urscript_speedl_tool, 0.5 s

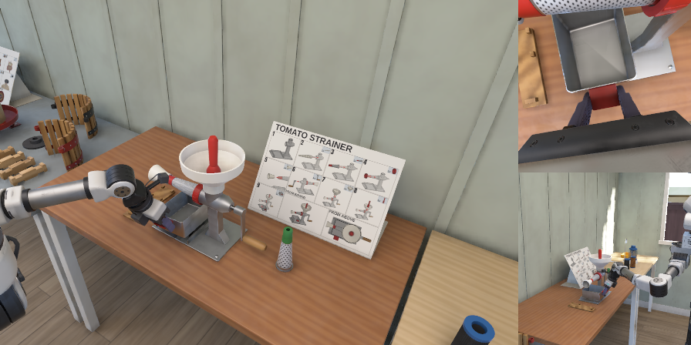R -248 745 804, 30 90 31, 84 -10 -53, 44. Base. Camera 814, 2 57 82, 100 -4 0

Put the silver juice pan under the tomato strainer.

speedl(in_tool([-0.004, 0.002, 0.016, 0.10, 0.00, 0.06]), a=5)
rq_move(177)
set_base([0.000, 0.000, 0.000])
